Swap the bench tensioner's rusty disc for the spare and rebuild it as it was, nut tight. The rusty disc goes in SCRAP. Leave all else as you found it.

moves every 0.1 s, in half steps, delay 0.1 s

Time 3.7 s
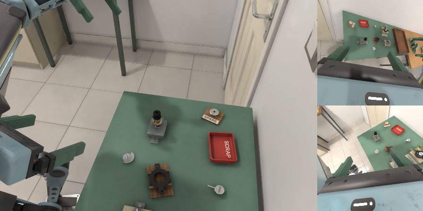C547 R455589320538559571587503451110e408603226 L466580411558561446454470416110e422594500

hold
B501502494
B503508479
B506516461
B508521449
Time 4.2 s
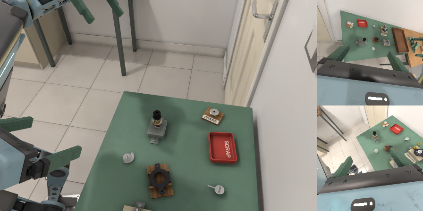C547 R454589318541559569585503447110e404603226 L468580408556561444451470418110e426594500

B508522447
B506518455
B504512470
hold
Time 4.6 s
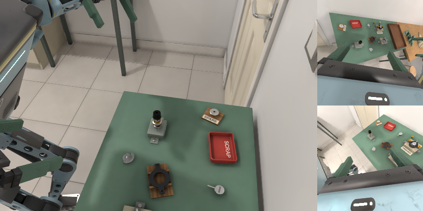C547 R449589315551559562576503435110e385603230 L476581402547561436440470426110e448594498

hold
hold
hold
hold
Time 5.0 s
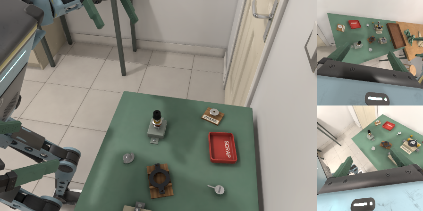C547 R448589314551559562576503435110e383603231 L476580401546561436439470427110e451594497

hold
hold
R510506510498502500497 L510510508504496499496
R521514524496504503490 L520522518506490499487
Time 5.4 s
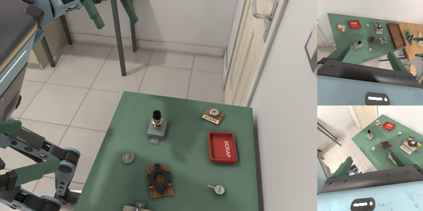C547 R448589314551560562576503435110e383603231 L476581401547561436439470427110e451594497

R533520540495506505500e595520517 L530536529510484500500
R543526552493508506492 L537546533514480499490
R554530563491512506500 L547554539516476501500
R561536571489514508492 L550560547517474503490
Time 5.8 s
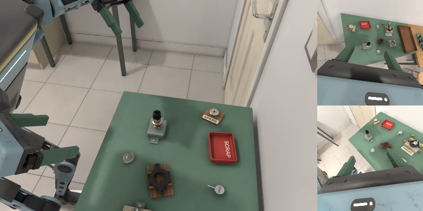C547 R457594324552564556572503431092e401605235 L484589407554566449449477417087e449595499

R565540579490514510500 L553566550519472502500
R567540580490514510492 L555568552519472504489
R567540580489512508500 L555568552518472507500
R565542581490512510491 L554568554518470507491
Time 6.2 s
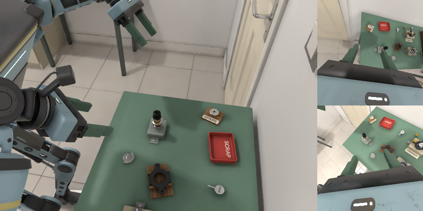C547 R471603341552572545564502424076e430606251 L496604418561574471469488406066e447599501

R565542579492514510500 L551564551516472509500
R565542579492514510492 L548560545514474509496
R565542579492514512500 L538550537510480508500
R567542578492514512493 L526536527507486507500
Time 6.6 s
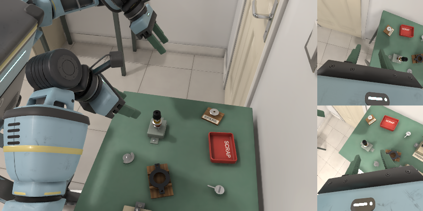C547 R485612359550579534556500417059e447607271 L507618429559580492489498401053e447603500

R562538575492512512500 L513520516505492503500
R557536570494512511500 L505506505
R546530556496510509500
R532522536497506507500
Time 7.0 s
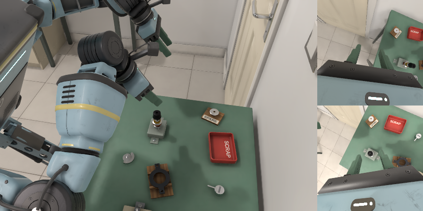C547 R499620376546585525548500412052e456605292 L510622432557582497494500400053e448604499

R520512518
R509506506500502502497
hold
hold
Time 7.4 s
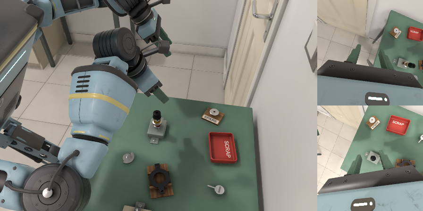C547 R502622379544587523546500411049e458605299 L510622432557582497494500400053e448604499

hold
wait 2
R498504500508518509500
R498510498514538518500
R498516498520560527500
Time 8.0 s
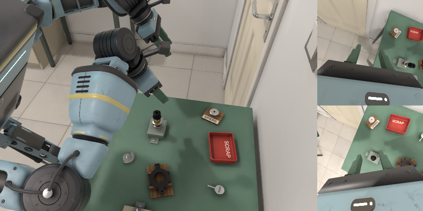C547 R502622379543587523541503409049e458605299 L510621432557582497494500400053e448604499

R496518499523578534500e504508528
R495520497522588536500e504488520
R495520497519590535497e504476511
R495520497515592534500e504470511
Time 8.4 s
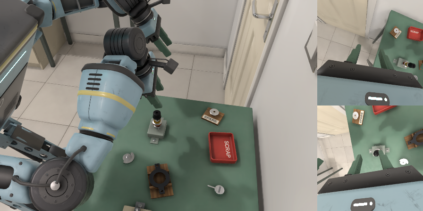C547 R501626379532593516485522404049e458606304 L510621432557582497494500400053e448604499

R495520497512592530500e505472515
R496518499508594529500e506466517
R495520497506594527500e504476518
R497518496501594524500e502478522
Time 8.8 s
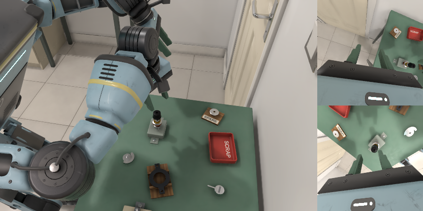C547 R500631378516598508422518441046e459600307 L510622432557582497494500400053e448604499

R495516497498592523500e501488524
R496514499497576517500e500498520
R498510498496554511500e499504516
R500506498497528507500e500504512
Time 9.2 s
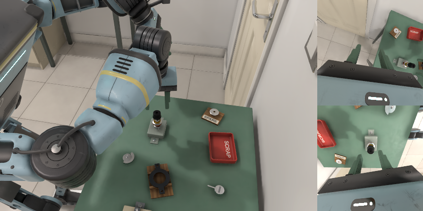C547 R499634378503600502400503502046e460597312 L510621432557582497494500400053e448604499

R500502500498508502500
hold
hold
hold
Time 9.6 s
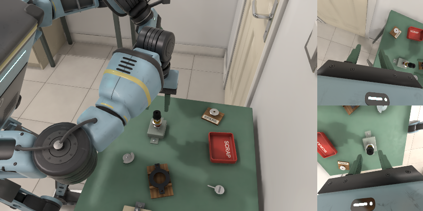C547 R499635377500600500401500515046e460597314 L510622432557582497494500400053e448604499

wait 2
R500510500
R500522500500500500495
R500532500
R500532500502500500492
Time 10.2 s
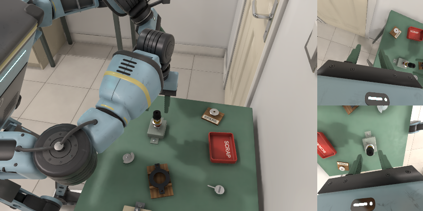C547 R499637377500600500401500515044e459599314 L510621432557582497494500400053e448604499

R500528500
R500522498
R500512500
hold
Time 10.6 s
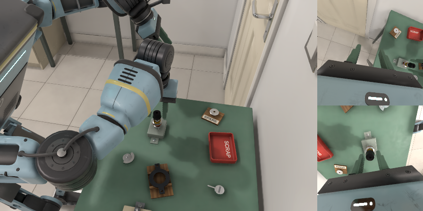C547 R499643377500600500401500515036e459602313 L510621432557582497494500400053e448604499

hold
R500500500498500500464
hold
R500500500
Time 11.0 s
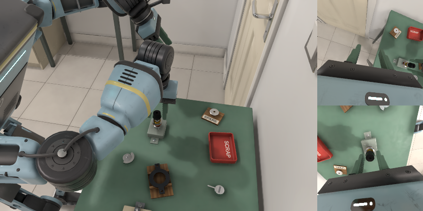C547 R499644377500600500401500515035e459602313 L510621432557582497494500400053e448604499

hold
hold
hold
R500500500502456500500
R500500500502410500500
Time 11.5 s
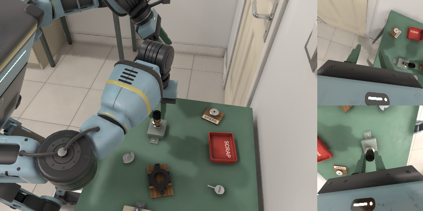C547 R499644377500600500401500510025e459602313 L510621432557582497494500400053e448604499

R500500500500394500500
R500500500500394502500
R500500500500394502500
R502500500500394502500
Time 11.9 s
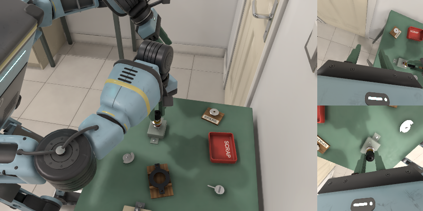C547 R499644377500600500423500436025e459601312 L510621432557582497494500400053e448604499

R502500500500392502500
R502500500500394502500
R502500500500394502500
R502500502500394502500
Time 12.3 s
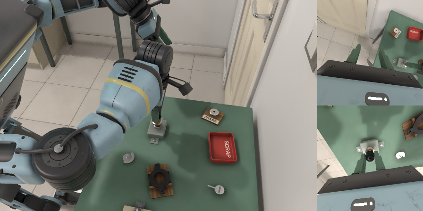C547 R499644377500600500493500400025e459599312 L509621432557582497494500400053e448604499

R502500502500394500500
R502500502500392500500
R502500502500392500500
R502500502500392500500
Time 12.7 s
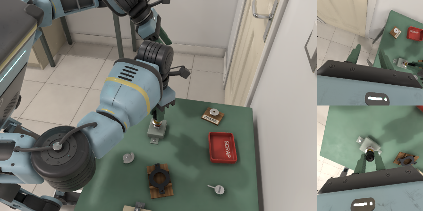C547 R499644377500600500568500427025e459598311 L510621432557582497494500400053e448604499

R500500502500392502500
R500500502500394502500
R500500502500394502500
R500502502500392502500
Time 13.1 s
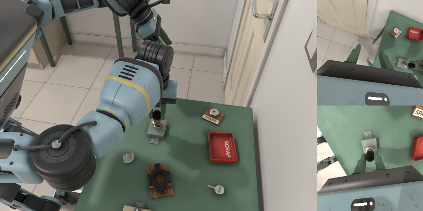C547 R499644377500600500600500499025e460597311 L510621432557582497494500400053e448604499

R500502502500392502500
R498502502500392502500
R498502502500394502500
R498502502498392502500
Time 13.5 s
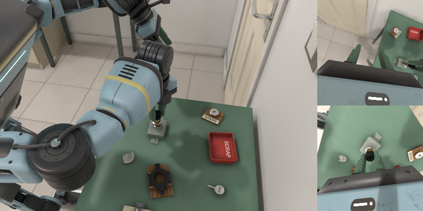C547 R499644377501600500569499572025e460596311 L510621432557582497494500400053e448604499

R498502502498392502500
R498502502498394502500
R498502502498394502500
R498502500498394502500
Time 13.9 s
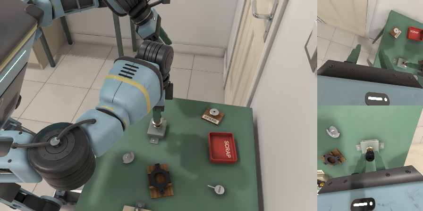C547 R499644377501600500495500600025e460595311 L510621432557582497494500400053e448604499

R498502500498392502500
R498502500498400502500
R498502500498438502500
R498502500498478500500
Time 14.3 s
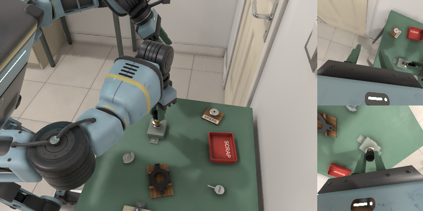C547 R499644377500600501429500570025e460595311 L510621432557582497494500400053e448604499

hold
hold
R500500500500500500500
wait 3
R500500500500500500510
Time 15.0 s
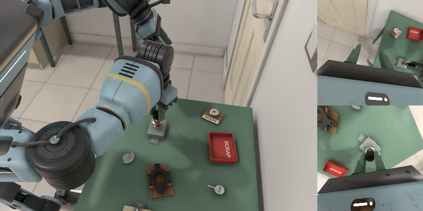C547 R499644377500600501425500567025e460594311 L510621432557582497494500400053e448604499

hold
hold
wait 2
R500500500500502500500
R500500500498518500500
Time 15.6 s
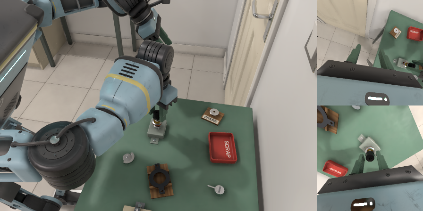C547 R499644377500600501425500567035e460594311 L510621432557582497494500400053e448604499

R498500500498560500500
R500500500500594500500
R500500500500606500500
R500500498500608500500
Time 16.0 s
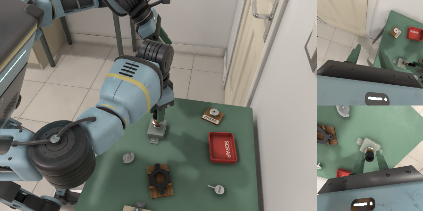C547 R499644378500600500458500591035e460595311 L510621432557582497494500400053e448604499

R500500500500606498500
R500500500500606498500
R500500500500608500500
R500500500500608500500
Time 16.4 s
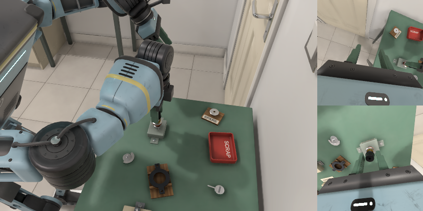C547 R499644377500600500537500593035e460595311 L510621432557582497494500400053e448604499

R500500500500608500500
R500500500500608498500
R500500500500606498500
R500500500500608500500
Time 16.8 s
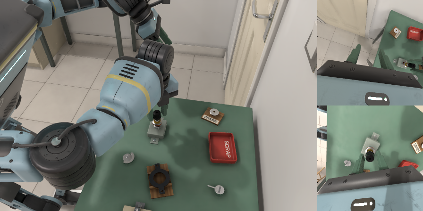C547 R499644377500600500593500537035e460596311 L510621432557582497494500400053e448604499

R500500500500608500500
R500500500500608498500
R500500500500606498500
R500500500500606500500
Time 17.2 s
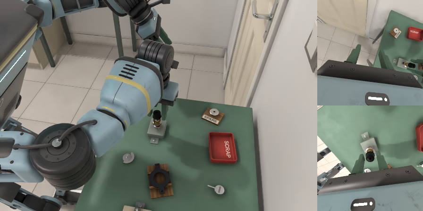C547 R499644377500600500590500457035e460596312 L510622432557582497494500400053e448604499

R500500500500608500500
R500500500500608500500
R500500500500606498500
R500500500500606498500
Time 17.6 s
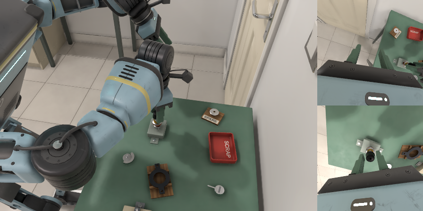C547 R499644377500600500530500405035e460597312 L510621432557582497494500400053e448604499

R500500500500608500500
R500500500500608500500
R500500500500608500500
R500500500500606500500
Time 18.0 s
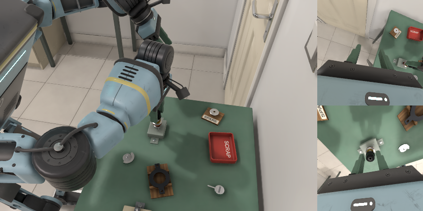C547 R499644377500600500451500413035e459599312 L510621432557582497494500400053e448604499

R500500500500606500500
R500500500500608500500
R500500500498608500500
R500500500498590500500
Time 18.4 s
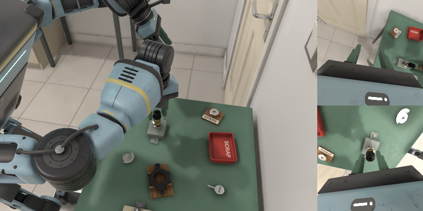C547 R499644377500600501403500475035e459600312 L510621432557582497494500400053e448604499

R500500500500550500500
hold
hold
R500502500500498500465
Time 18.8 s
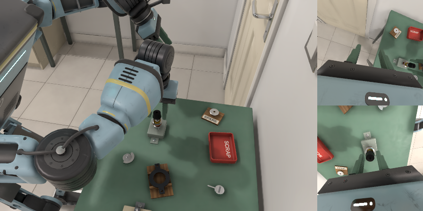C547 R499644377500600500402500518035e459601312 L510621432557582497494500400053e448604499

hold
hold
hold
R500500500500484500500
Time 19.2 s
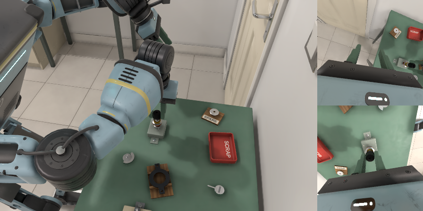C547 R499644377500600500401500517025e459601312 L510621432557582497494500400053e448604499

R500500500500442500500
R500500500500406500500
R500500500500394500500
R500500500500392500500
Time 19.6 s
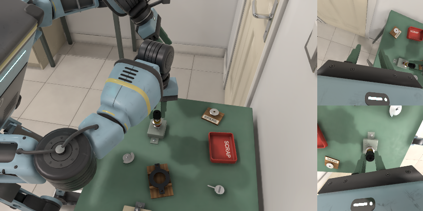C547 R499644377500600500402500478025e459600312 L510621432557582497494500400053e448604499

R500500500500392500500
R500500500500392502500
R500500500500394502500
R500500500500394502500
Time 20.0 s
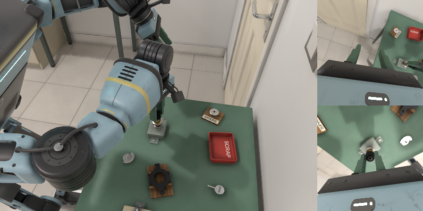C547 R499644377500600500450500413025e459598312 L510621432557582497494500400053e448604499

R500500500500392502500
R500502500500390502500
R500502502500392502500
R500502502500394502500
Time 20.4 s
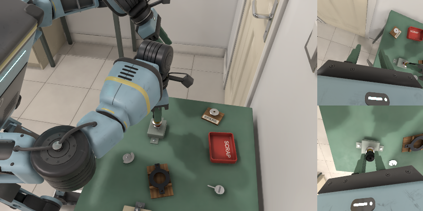C547 R499644377500600500529500404025e460597311 L510621432557582497494500400053e448604499

R500502502500392502500
R500502502500392502500
R500502502500392502500
R500502502500392502500
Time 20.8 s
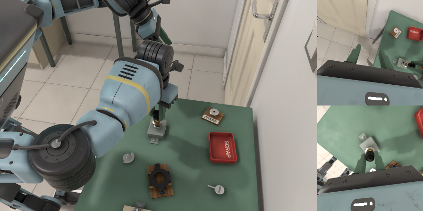C547 R499644377500600500590500456025e460596311 L510621432557582497494500400053e448604499

R500502502500392502500
R500502502500392502500
R500502502500392502500
R500502502500392502500
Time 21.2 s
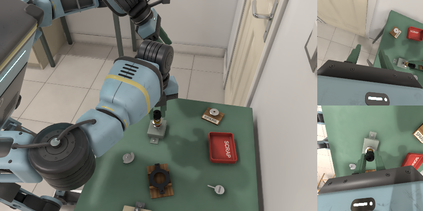C547 R499644377500600500594500535025e460595311 L509621432557582497494500400053e448604499

R498502502500392502500
R498502502498392502500
R498502502498392502500
R498502502498392502500
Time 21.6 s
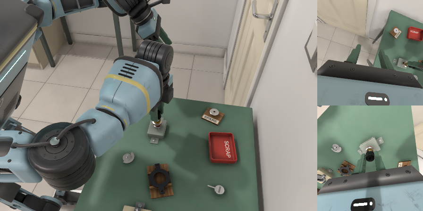C547 R499644377501600500538500592025e460595311 L510621432557582497494500400053e448604499

R498502500498392502500
R498502500498392502500
R498502500498392502500
R498502500498408502500
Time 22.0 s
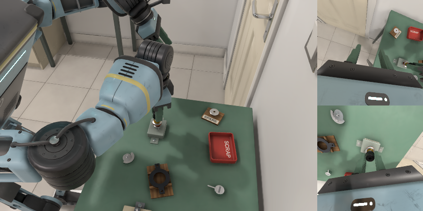C547 R499644377501600500458500591025e460594311 L510622432557582497494500400053e448604499

R500502500498450502500
hold
hold
R500502500500500500510
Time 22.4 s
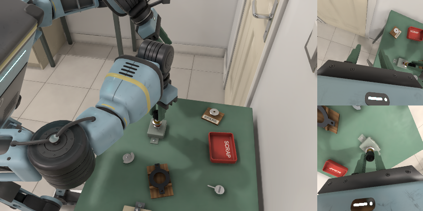C547 R499644377500600500425500566025e460594311 L510621432557582497494500400053e448604499

hold
hold
hold
hold
hold
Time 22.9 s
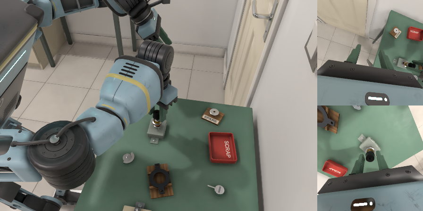C547 R499644377500600500425500566035e460594311 L510621432557582497494500400053e448604499

R500498500500504500500
R500498500500538500500
R500500500500580500500
R500500500500600500500
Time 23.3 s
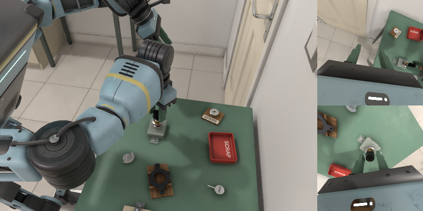C547 R499644377500600500440500580035e460594311 L510621432557582497494500400053e448604499

R500500500500606498500
R500500500500608498500
R500500500500608500500
R500500500500608500500
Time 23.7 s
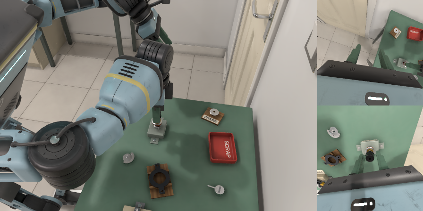C547 R499644377500600500516500599035e460595311 L510621432557582497494500400053e448604499

R500500500500608500500
R500500500500608500500
R500500500500608500500
R500500500500608500500
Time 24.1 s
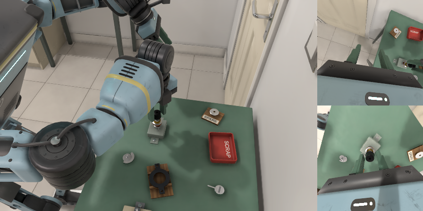C547 R499644377500600500583500555035e460595311 L510621432557582497494500400053e448604499

R500500500500606498500
R500500500500608498500
R500500500500608500500
R500500500500608500500
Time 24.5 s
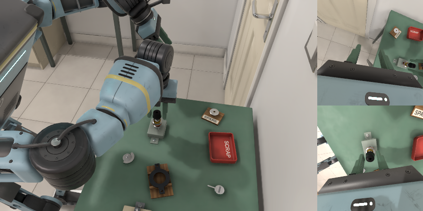C547 R499644377500600500597500477035e460596311 L510621432557582497494500400053e448604499

R500500500500608500500
R500500500500608500500
R500502500500608500500
R500500500498608498500
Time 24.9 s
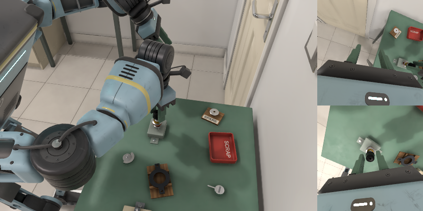C547 R499644377500600500550500413035e460597311 L510621432557582497494500400053e448604499

R500500500498606498500
R500500500500608500500
R500500500500608500500
R500500500500608498500
